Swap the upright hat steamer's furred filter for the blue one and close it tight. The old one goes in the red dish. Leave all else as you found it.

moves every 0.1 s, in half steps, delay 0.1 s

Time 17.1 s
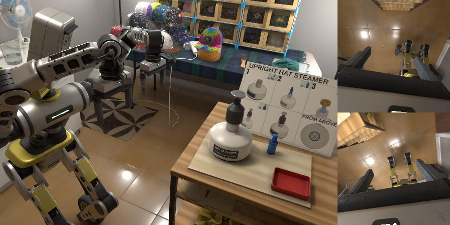C532 R463625439500600500439500421110e397594423 L490643518500600500439500421110e460608581

hold
R500498500 L500498500
R500490500e500490500 L500490500e500490500
R500480500e500478500 L500480500e500480500
R500470500e500468498 L500470500e500470500
R500464500e500462500 L500464500e500462500
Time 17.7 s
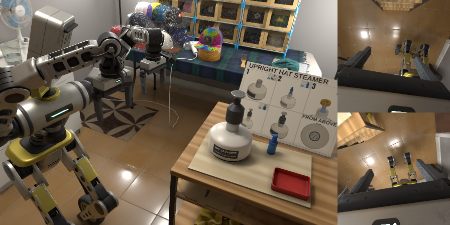C532 R462622439500600500439500421110e397590423 L490640518500600500439500421110e460604581

R500454500e500458502 L500456500e500456500
R500446500e503458506 L500448500e498452498
R500450500e503458504 L500448500e498454498
R500458500e500460500 L500456500e500458500
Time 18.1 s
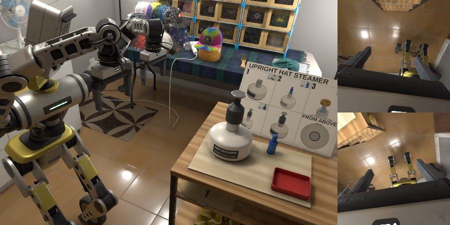C532 R463613439500600500439500421110e397583423 L490631518500600500439500421110e459597580

R500460500e500460500 L500460500e500460500
R500462500e500460500 L500462500e500460500
R500460500e500460500 L500460500e500460500
R500460500e500460500 L500460500e500460500
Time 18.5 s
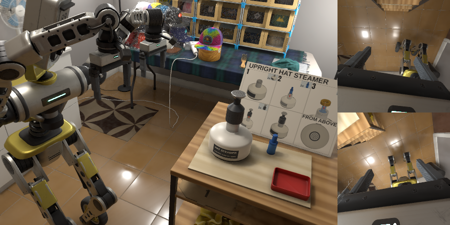C532 R462604439500600500439500421110e397575424 L490622518500600500439500421110e459588580

R500458500e500460500 L500458500e500460500
R500460500e500460500 L500460500e500460500
R500462500e500460498 L500462500e500460500
R500460500e500460500 L500460500e500460500
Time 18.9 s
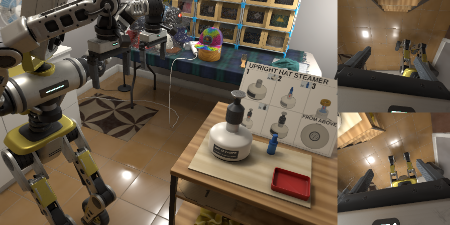C532 R462594439500600500439500421110e397564424 L490612518500600500439500421110e459577580

R500460500e500460500 L500460500e500460500
R500460500e500460500 L500460500e500460500
R500462500e500460500 L500462500e500460500
R500460500e500460500 L500460500e500460500
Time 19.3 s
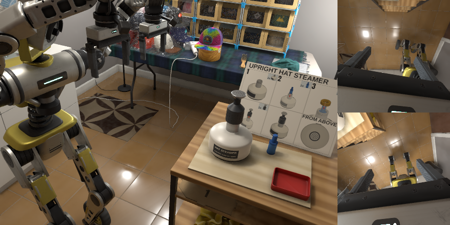C532 R462585439500600500439500421110e397555424 L490603518500600500439500421110e459568580

R500460500e500460500 L500460500e500460500
R500462500e500460500 L500462500e500460500
R500462500e500460500 L500462500e500462500
R500462500e500460500 L500462500e500462500
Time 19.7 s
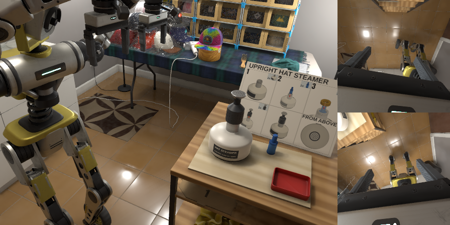C532 R462577439500600500439500421110e397546424 L490595518500600500439500421110e459560580

R500460500e500460500 L500462500e502462500
R500460500e500460500 L500460500e500460500
R500464500e500460498 L500464500e500462502
R500472500e497460494 L500472500e503466504
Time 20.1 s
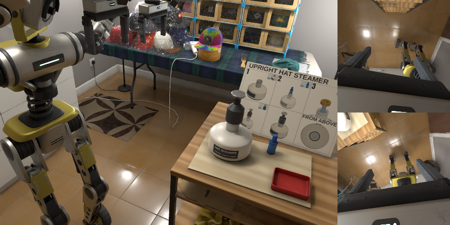C532 R462568439500600500439500421110e397538424 L490586518500600500439500421110e459551580

R500482500e497470494 L500482500e503476504
R500492500e499488496 L500492500
Re502500500
hold
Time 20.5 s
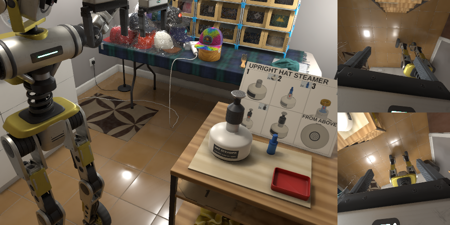C532 R462565439500600500439500421110e396534423 L490583518500600500439500421110e460548581

hold
R500498500 L500498500
hold
B505500495
B515500486
